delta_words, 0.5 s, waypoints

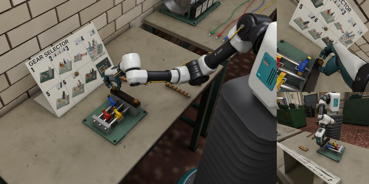R -111 991 994, 1 100 0, -78 0 62, 30, tips 10 20 124, 26 65 125, 6 65 126, -10 42 57, -22 41 52. Base. Camera 1954, 1 72 69, 100 -1 0

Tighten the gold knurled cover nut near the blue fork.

R right 3 near 2 ccw 1 open 2t505503501i498506500m500505500r500498507l501498507 B500500500
